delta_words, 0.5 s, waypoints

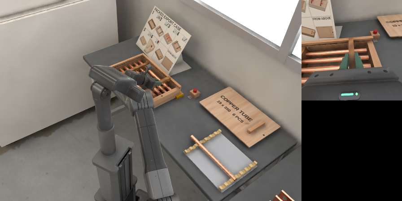R 73 1138 1297, 68 55 49, 58 0 -81, 17. Base. Camera 1225, 2 70 71, 100 -3 0

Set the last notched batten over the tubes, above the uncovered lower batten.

R down 29 tipaway 0 close 17 B501500500
